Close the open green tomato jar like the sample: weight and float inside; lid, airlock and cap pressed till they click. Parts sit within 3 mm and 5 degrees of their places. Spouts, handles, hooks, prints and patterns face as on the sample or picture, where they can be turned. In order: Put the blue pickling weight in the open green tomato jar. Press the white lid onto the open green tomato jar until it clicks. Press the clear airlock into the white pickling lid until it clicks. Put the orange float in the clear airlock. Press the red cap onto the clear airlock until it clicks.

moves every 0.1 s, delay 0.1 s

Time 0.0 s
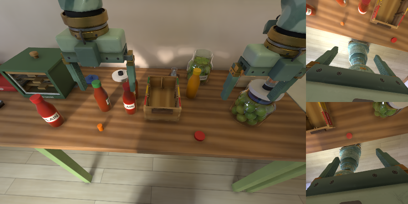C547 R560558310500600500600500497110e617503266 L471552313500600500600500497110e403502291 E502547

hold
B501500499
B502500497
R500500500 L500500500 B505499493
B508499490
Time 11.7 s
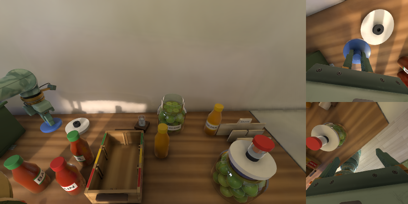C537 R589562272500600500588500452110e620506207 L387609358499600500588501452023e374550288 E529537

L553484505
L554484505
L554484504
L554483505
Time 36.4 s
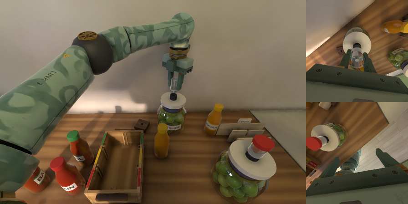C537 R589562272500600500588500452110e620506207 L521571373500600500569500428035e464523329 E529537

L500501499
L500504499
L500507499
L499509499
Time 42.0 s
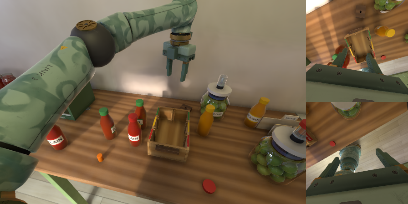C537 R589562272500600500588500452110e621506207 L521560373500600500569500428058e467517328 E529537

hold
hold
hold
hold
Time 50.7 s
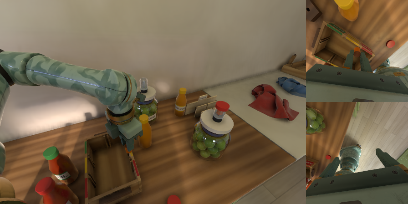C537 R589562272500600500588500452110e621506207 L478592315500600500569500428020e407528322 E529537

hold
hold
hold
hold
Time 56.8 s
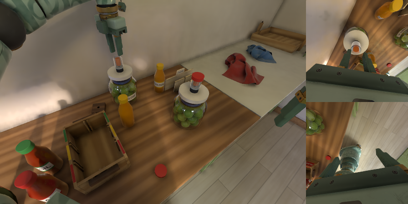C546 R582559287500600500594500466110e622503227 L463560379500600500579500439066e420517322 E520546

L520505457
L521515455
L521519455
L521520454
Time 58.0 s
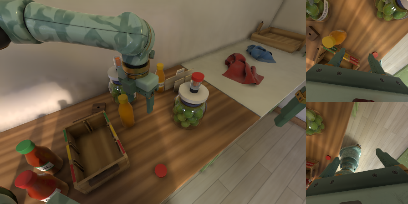C546 R582559287500600500594500466110e622503227 L490582321500600501580501439070e420517321 E520546

L521520454
L521520455
L521523456
L519527459
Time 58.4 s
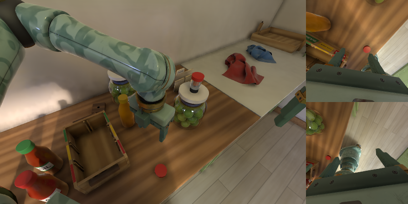C546 R582559287500600500594500466110e622503227 L501593299499600501580501439070e435518325 E520546

L516534466
L513539474499500499500
L508538483
L504534491e511530503
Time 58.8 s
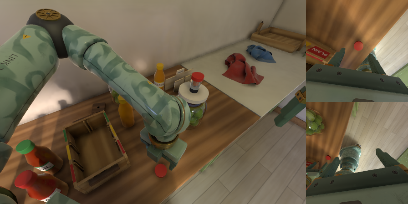C546 R582559287500600500594500466110e622503227 L505607290499600500580501440070e449527326 E520546

L502525496
L500516499
L500507500
hold
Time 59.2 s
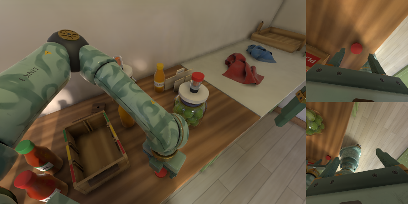C546 R582558287500600500594500466110e622503227 L506615289500600500580500439070e450534327 E520546

hold
L499511500
L499521500
L499521500
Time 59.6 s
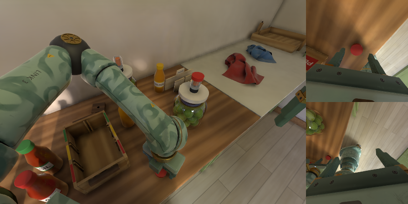C546 R582558287500600500594500466110e622503227 L505620289500600500580500439070e451538327 E520546

L500515500
L500509499
L500504499
L500502500
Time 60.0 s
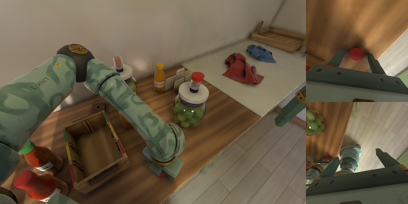C546 R582558287500600500594500466110e622503227 L505625289500600500580500439070e451542326 E520546

hold
hold
L500499499500500500460
L500499499500500500460
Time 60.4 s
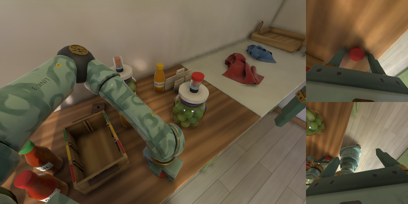C546 R582558287500600500594500466110e622503227 L505625289500600500580500439069e451542326 E520546

L500499500500500500460
L499500500500500500460
L499500500500500500490
L500500499500500500490
L500500499500500500490
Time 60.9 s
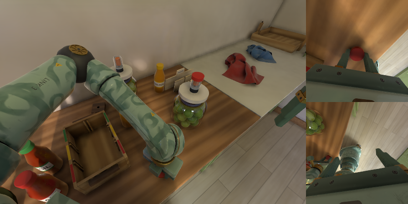C546 R582558287500600500594500466110e622503227 L505625289500600500580500439042e451542326 E520546

hold
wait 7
L499488500
L499474501
L497461505
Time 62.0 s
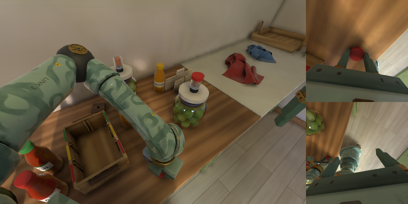C546 R582558287500600500594500466110e622503227 L505621289500600500580500439042e450538327 E520546

L493453511
L489453520
L486457529e464473496
L483464536e459482495
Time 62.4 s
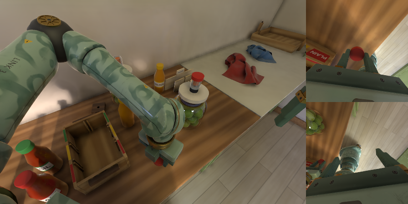C546 R582559287500600500594500466110e622503227 L502602296500600500580500439042e438523326 E520546

L480470541
L479474545
L478475545
L478476545
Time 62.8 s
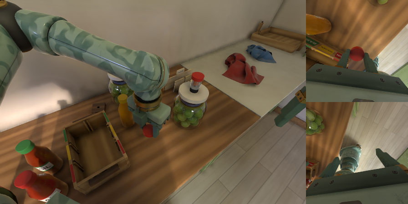C546 R582559287500600500594500466110e622503227 L492588316501600499579499439042e422519322 E520546

L479476545
L479477545501500501500
L478476546
L478476545
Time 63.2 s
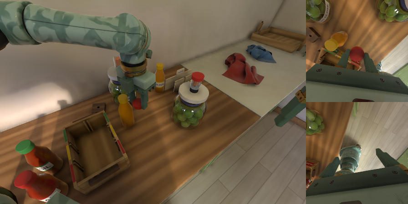C546 R582559287500600500594500466110e622503227 L484578334500600499579499439042e413517319 E520546

L478476545
L479477545
L479477544
L479476545
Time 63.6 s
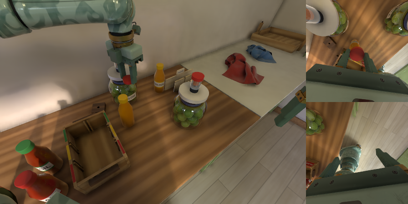C546 R582558287500600500594500466110e622503227 L475568353500600499579499439042e412515318 E520546

L479476545
L479477544
L480480543
L484493536
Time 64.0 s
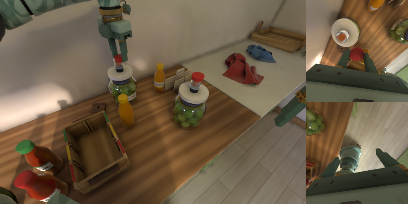C546 R582558287500600500594500466110e622503227 L465558373501600499579499439042e420514320 E520546

L488508527
L493514515
L498514505
L500508500501500500500
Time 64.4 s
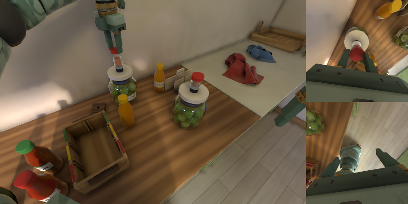C546 R582558287500600500594500466110e622503227 L461561383500600500579500439042e423517322 E520546

L500503499
hold
hold
L500502499
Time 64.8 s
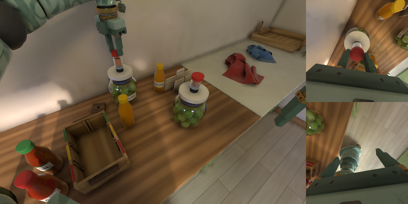C546 R582558287500600500594500466110e622503227 L461562383500600500579500439042e423518322 E520546

L500504499
L499506499
L500508499
L500509499
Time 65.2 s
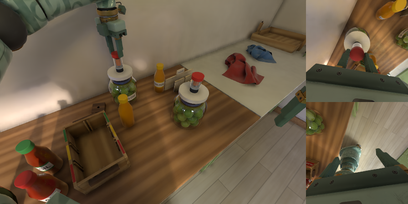C546 R582559287500600500594500466110e622503227 L460564383500600500579500439042e422519323 E520546

L500508500
L500505500
hold
hold
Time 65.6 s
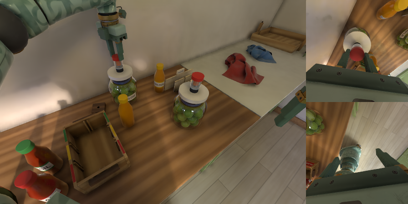C546 R582559287500600500594500466110e622503227 L460567383500600500579500439042e421520323 E520546

L500508499
L500514499
L500519500
L500522500
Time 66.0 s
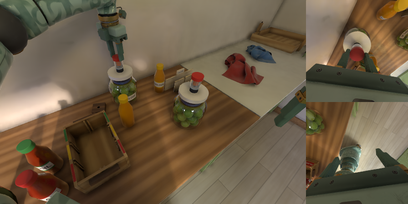C546 R582559287500600500594500466110e622503228 L461567383501600501579500439042e421521324 E520546

L499522500
hold
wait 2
L499513500
L499505500
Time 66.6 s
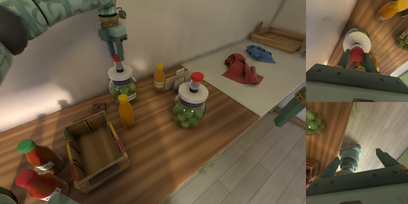C546 R582559287500600500594500466110e622503228 L460567383501600501579500439042e421521324 E520546

L500501500
L500499500
hold
hold
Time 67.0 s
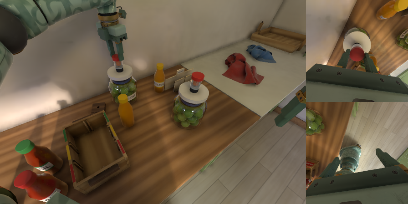C546 R582558287500600500594500466110e622503227 L460567383500600501579500439042e421521323 E520546

hold
L500499500500500500523
L500500500
hold
L500500499
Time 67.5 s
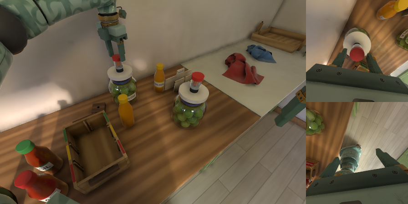C546 R582558287500600500594500466110e622503227 L460567383500600501579500439065e421521323 E520546

hold
hold
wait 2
L499487499
L498476495500500500525
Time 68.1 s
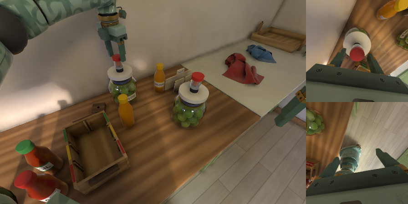C546 R582558287500600500594500466110e622503227 L460565382500600500579500439065e421520322 E520546

L491480479
L484489462
L479497453
L479502451
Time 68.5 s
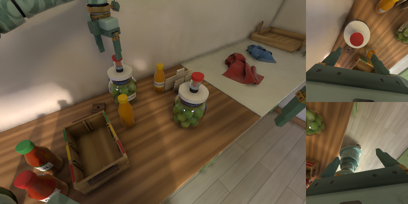C546 R582558287500600500594500466110e622503227 L454560366500600501579501439090e407516316 E520546

L482503457
L485502465
L489502474
L493502483
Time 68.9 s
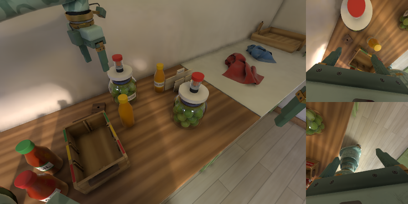C546 R582558287500600500594500466110e622503227 L448561353501600501579500439090e394518308 E520546

L496501491
hold
hold
hold
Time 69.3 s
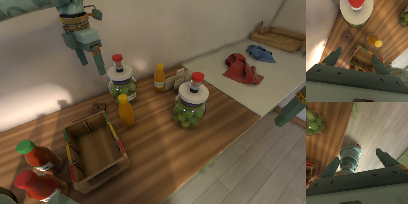C546 R582558287500600500594500466110e622503227 L447561351500600500579500439090e392519307 E520546

hold
hold
hold
hold
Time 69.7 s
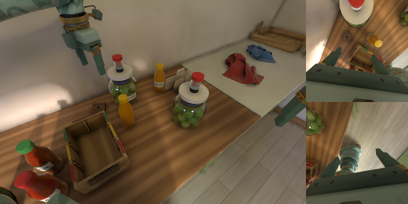C546 R582558287500600500594500466110e622503227 L447561351500600500579500439090e392519307 E520546

hold
hold
hold
hold
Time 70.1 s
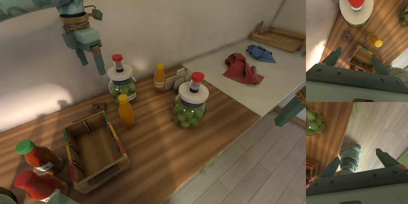C546 R582558287500600500594500466110e622503227 L447561351500600500579500439090e392519307 E520546

done
